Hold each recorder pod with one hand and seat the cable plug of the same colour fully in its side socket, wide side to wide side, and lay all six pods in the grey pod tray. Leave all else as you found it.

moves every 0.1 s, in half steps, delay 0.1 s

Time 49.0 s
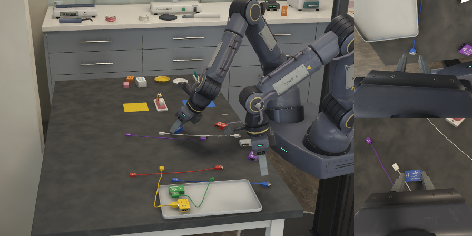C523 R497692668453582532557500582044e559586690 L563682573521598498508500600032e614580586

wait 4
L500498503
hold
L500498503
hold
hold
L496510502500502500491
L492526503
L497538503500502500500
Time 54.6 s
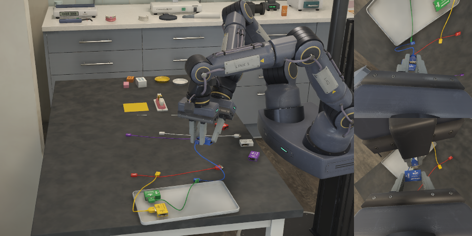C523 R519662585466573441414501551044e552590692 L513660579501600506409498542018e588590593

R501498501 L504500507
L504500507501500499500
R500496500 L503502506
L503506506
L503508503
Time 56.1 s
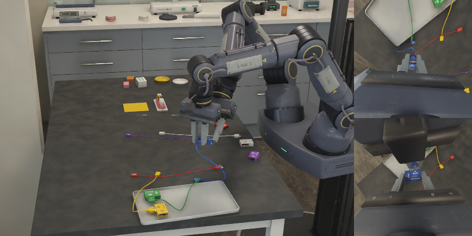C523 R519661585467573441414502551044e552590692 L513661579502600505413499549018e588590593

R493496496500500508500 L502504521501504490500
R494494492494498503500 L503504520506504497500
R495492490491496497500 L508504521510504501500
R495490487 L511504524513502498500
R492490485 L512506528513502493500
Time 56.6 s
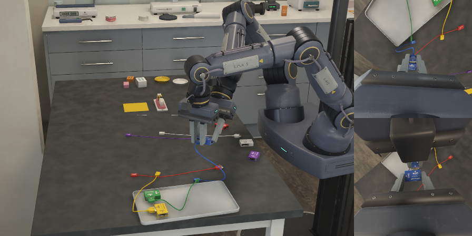C523 R519662586467574442414502551044e552590692 L513661580503600506413499550018e587591593

R491490483492498506500 L512504528505504494500
R491490483 L512504528499504499500
R491488483492496506500 L514504529504504496500
L512506531513504493500
L509506528
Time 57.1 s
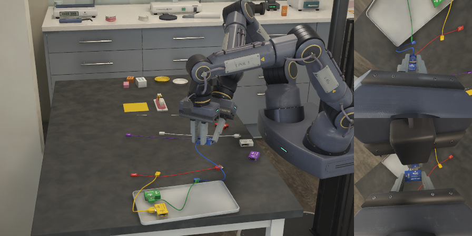C523 R519662586466574442414501551044e553590692 L513661580502600505413500550018e588590593

R491490483 L509504525
R496492493494498503500 L506500517504504496500
R499498501499498501500 L503496508501502499500
L503498506
L503500506
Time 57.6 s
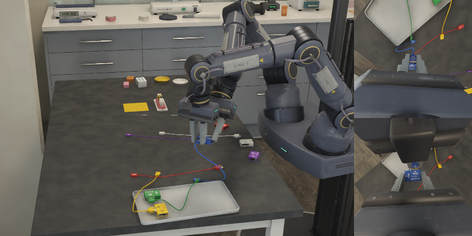C523 R519661586466574441414501551044e553590692 L513661580503600506414500550018e587590593

R499500499499500501500
R499498499
L504498507
hold
hold
L500498503503498497500
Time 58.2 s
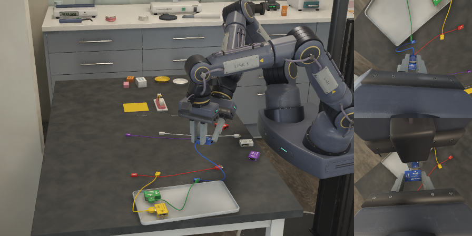C523 R519662586466574441414501551044e553590692 L513661580503600505414500550018e587590593

L499496499503494497500
L499496499503490500500
L503496500501490501500
L504494504501492501500
R501500501 L503496506
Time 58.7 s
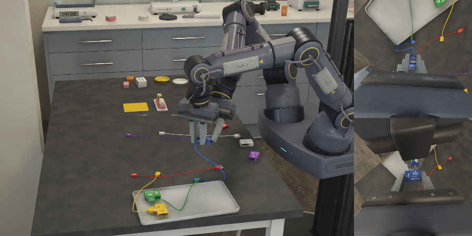C523 R519661585466573441414501551044e553590692 L513661579503600508410499544018e587591593

L503500506
L503504506
L503504506
L503504506
L506500503
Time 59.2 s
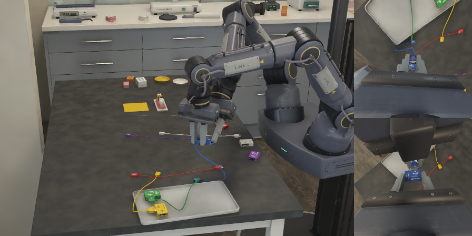C523 R519662585466574441414501551044e553590692 L513662580503600508410499544018e587591593

L509496503
R499494499497500500500 L510494501500504500500
R497496500497500497500 L509494503501506501500
R496498502497500497500 L509498503503508500500
L507500504501510499500
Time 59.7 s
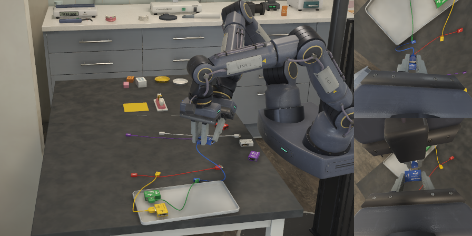C523 R519661585468573440413503550044e552590693 L514661579501600508411497546018e589590592

R493498502 L506500505503512497500
R493498502 L507500507501512496500
R494498500497500500500 L507500507500510497500
hold
hold
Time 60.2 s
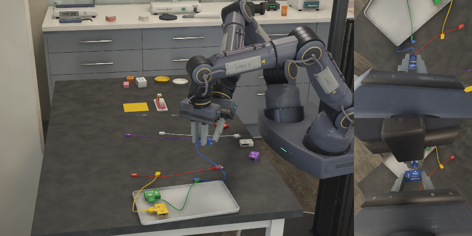C523 R519661585468573440414504551044e552590693 L514661579502600507414498551018e588590592

hold
R493498499500500506500 L506500508500504494500
R491496497502500507500 L505500513500504492500
R493496496500502508500 L502502516500504489500
R493496493499500507500 L501502520
R494494492497498503500 L503502520506502497500
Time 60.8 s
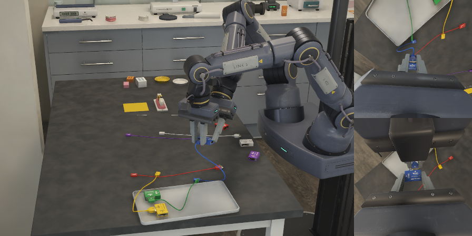C523 R519662585465573442414500552044e553590691 L513661580506600506415502553018e585592593

R495492490494496497500 L508502521510502501500
R495492487 L509504522513502498500
R494490486492498503500 L511504527513502493500
L511504527505504494500
L511502524497504500500
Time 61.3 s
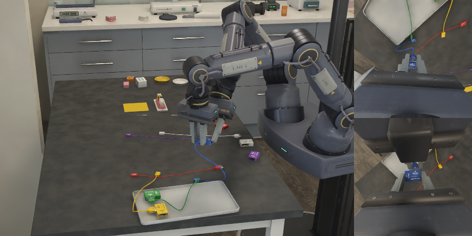C523 R518662585467574441414502551044e552590692 L513662581506599509415500553018e586592593

R494488486 L511502524501504499500
R492488485 L511504524508502494500
R491490483 L508506524510502493500
R493492487495498506500 L508504521
R498494496496500504500 L505500513503502497500
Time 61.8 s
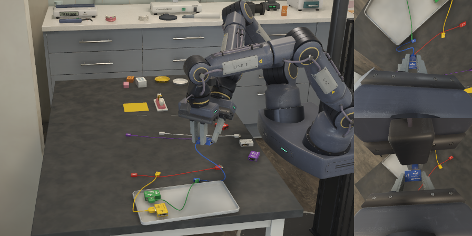C523 R518662585467574441414502551044e553590692 L513662581505600507415501553018e586591593

R503496503499500501500 L502494504500500500500
R500498503 L500496503
R500500500
hold
hold
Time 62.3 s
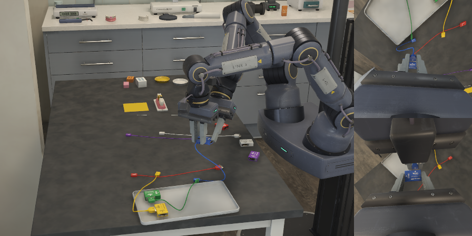C523 R518661585466573441414501551044e553590692 L513661581505600507415501553018e586591593

hold
L502498504500500500514
hold
hold
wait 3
L503490500
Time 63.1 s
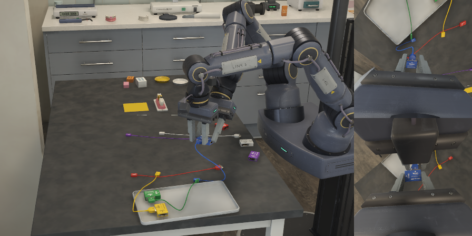C523 R518662585466573441414501551044e553590692 L513661581505600507415501553032e586591593

L501474499
L508456491500496500526
L521444478499490501500
R510504495501508499500 L545448458496484502500
R524516484505522494500 L573466434496478502500
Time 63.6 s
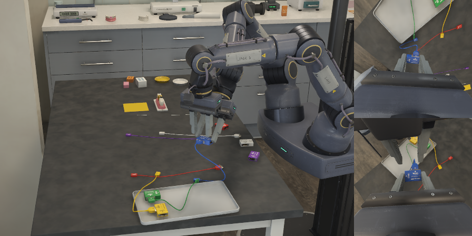C523 R519662585465574442415502553044e554590691 L518651576504600506412501547050e591588593

R541526468508538491500 L592486419497474500500
R556528452508554488500 L599494415496474502500
R568526443508564488500 L598496416496474502500
R577524438507572493500 L598496416496474502500
R572524444506568497500 L588498424496476502500
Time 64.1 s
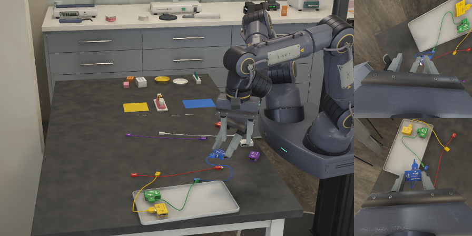C523 R533669572450581470451503587044e572597664 L543649553501600504403501524058e610580588

R561530453504560501500 L579498434496478502500
R543536466503552503500 L568498443497482500500
R526540484500532503500 L562498449497484500500
R511538497499512501500 L557498454497484500500
R500526503 L543496469497488500500
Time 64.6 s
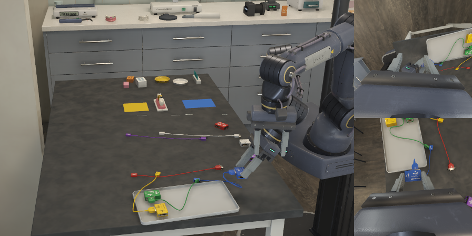C523 R544679564442581492487500599044e585617646 L561649537500600501400500507058e620578587

R500518503 L528498479497494500500
R501510501500500500500 L514498491
hold
hold
L500498503500498500500
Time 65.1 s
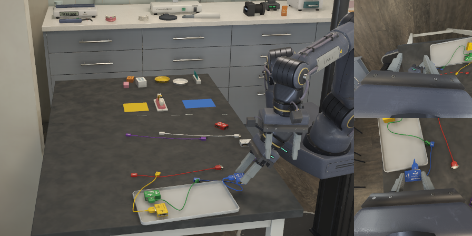C523 R544682564442581492487500599044e585618645 L564649534500600500400500505058e621578587

hold
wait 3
R500496503
R499496504
hold
hold
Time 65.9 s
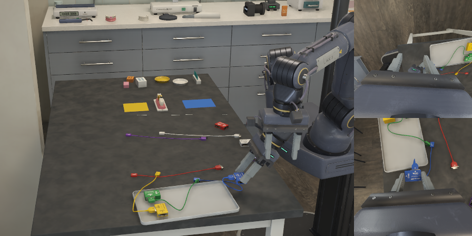C523 R543682564442581492487500599044e585618645 L564649534500600501400500504058e621578587

hold
R499488513
R495474523e486472517
R491458533
R486448544500496500500 L499500504500504500512
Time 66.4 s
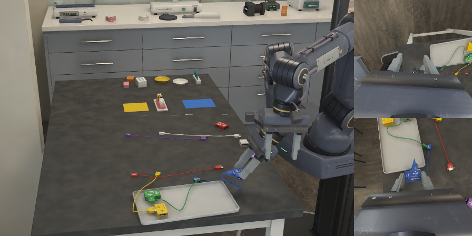C523 R542677567442581492487501599044e583612649 L564649534500600501400500504058e621578587

R476434560501488499500 L486510512500516500500
R466424575501480499500 L471524522500532500500
R455428583501476499500 L452538534500552500500
R452434586501476499500 L439548542499566501500
R452442584500478500500 L434554547499572501500
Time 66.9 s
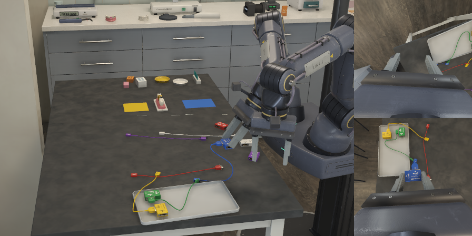C523 R532659587445581482469500595044e575589672 L554657540500600501408500539070e616580585

R454446578500478500500 L432556549499576501500e460522481
R460454566500480500500 L429558549500578500500
R468464552500486500500 L431560547500576500500
R479476537501490501500 L433558545499574501500
R487482526 L440558540499568501500
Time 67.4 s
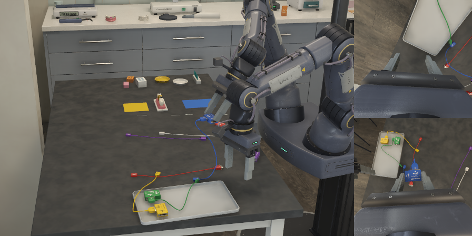C523 R522649602448581474455500589044e569580692 L536673552500600500456500590070e603587581

R495490514500498500500 L465550525499546501500
L488544510501524501500
L500530503501510501500
L500520503
L502512504
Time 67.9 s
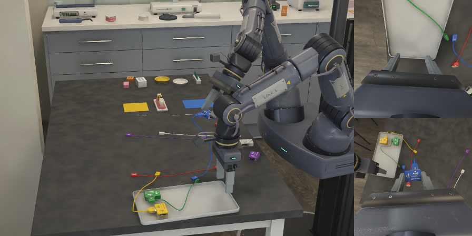C523 R522648604448581473454500589044e569579693 L531684555500600501478499598070e598592579

L503508503
L501504501
hold
L501498501
hold
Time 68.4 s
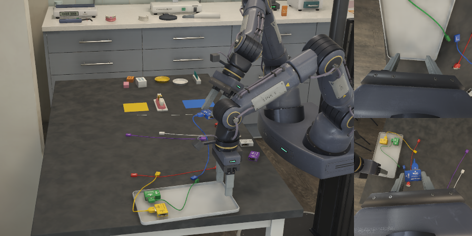C523 R521648604448581473454500589044e569579693 L531685555500600501478499597070e598592579

hold
hold
hold
hold
hold
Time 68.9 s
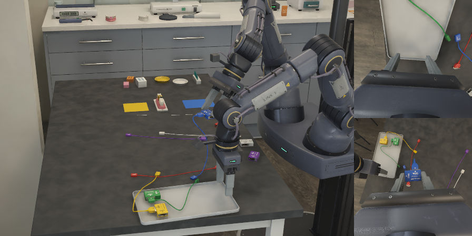C523 R521648604448581473454500589044e569579693 L531685555500600501478499597070e598592579

hold
hold
hold
hold
L501510501
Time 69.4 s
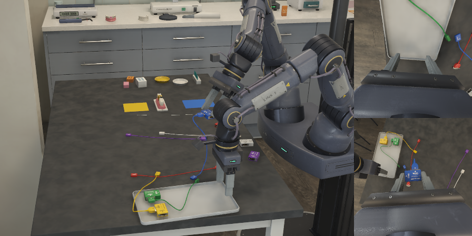C523 R522648604448581473454500589044e569579693 L531685555500600501478499597070e598592579

L501522501
L501528501497500500500
L502526504
L502520504
L503514503500498500500
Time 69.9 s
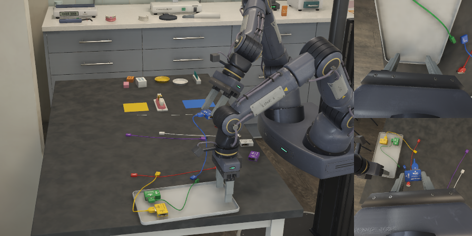C523 R521648604448581473454500589044e569579693 L531692556500600499478501598070e596594578

L507506501
L511500502500502500500
L517496502
L520496502500504500500
L527498503500504500500
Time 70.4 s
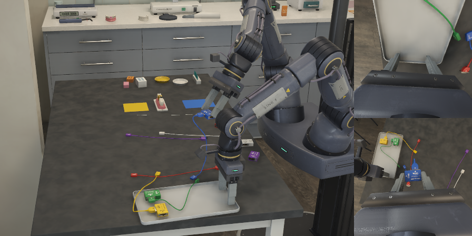C523 R522648604448581473454500589044e569579693 L534693555500600500479500598070e598593578

L533498503500504500500
L538498503500506500500
L541498503500506500500
L540498504500506500500
L540498504500506500500
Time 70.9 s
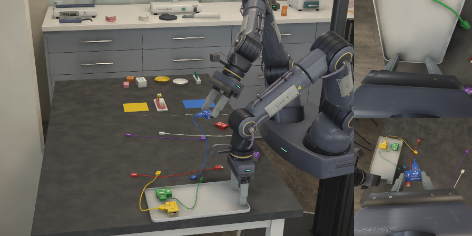C523 R522648604448581473454500589044e569579693 L544693556500600500484500599070e605589578

L535498503500506500500
L530498503499504499500
L521498504
L514498502500502500500
L506496503
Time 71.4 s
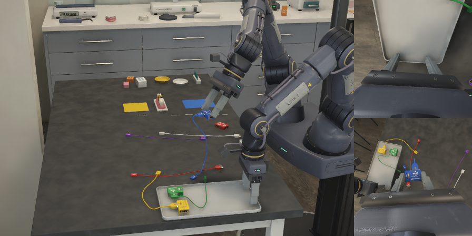C523 R521648604448581473454500589044e569579693 L551693556500600499487501599070e609587579

L499492501
L494480500
L492470500
L496476502
L499488501
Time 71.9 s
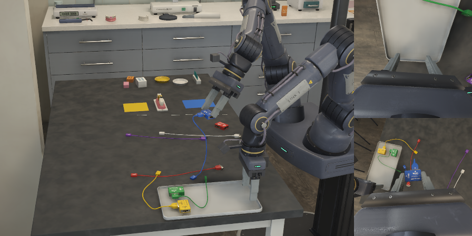C523 R522648604448581473454500589044e569579693 L549689556500600500487500599070e610586579

hold
hold
L500484503
L500468503500498500488
L501450501500484500500
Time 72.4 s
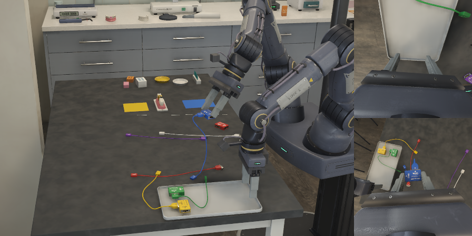C523 R521648604448581473454500589044e569579693 L549685556500600500487500599070e611585580

L504438498500468500500
L512432484500448500500
R503500500 L523434472500434500500
R512508481500504500500 L528436461500426500500
R524518460500508500500e501520452 L531440458500428500500
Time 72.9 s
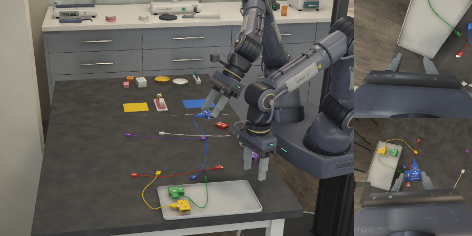C523 R522649602448581474455500589044e569580691 L553669550500600500442500581058e617580584

R538530437500514500500 L531444455500426500500
R546538422499518501500 L531446458500428500500
R548544414499520501500 L530448459500432500500
R551552411499520501500 L528448461500436500500
R550556412499520501500 L523458470501448499500
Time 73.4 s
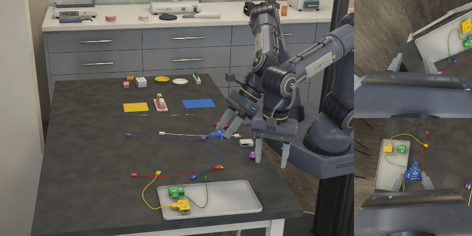C523 R533660581444581483470500595044e575593667 L561655538500600500404500530058e621578586

R550562415499520501500 L520466475500458500500
R543566428499518501500 L515476484499470499500
R534568444496516502500 L508484491499480499500
R519558468497510500500 L503490497500490500500
R507542490499504501500
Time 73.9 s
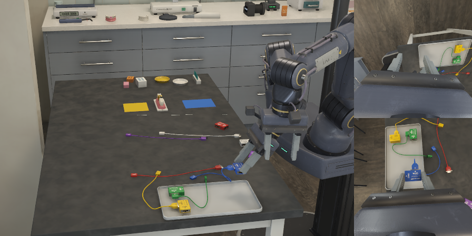C523 R543677563442581491485500599044e585616646 L564649533500600500400500504058e621578586

R501526501
R502518504
R500508503
hold
hold
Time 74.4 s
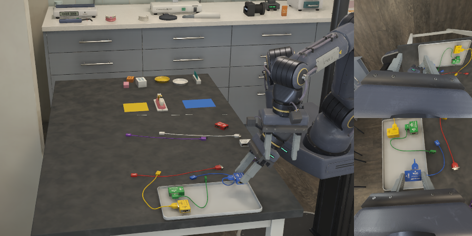C523 R543682563441580491486501599044e585618645 L564649533500600500400500504058e621578586

hold
R502508504
R502518504501500499500
R502528504
R503528503
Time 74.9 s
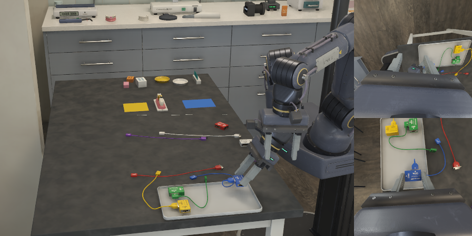C523 R543685563442581492486500599044e585620645 L564649533500600500400500504058e621578586

R502524504
R500518503
R500512503499500499500
R501506501499500499511
hold
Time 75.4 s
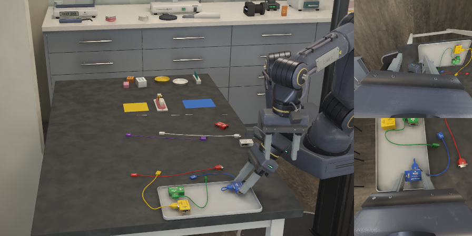C523 R543690563442581491486501599044e584621644 L564649533500600500400500504058e621578586

hold
hold
hold
hold
hold
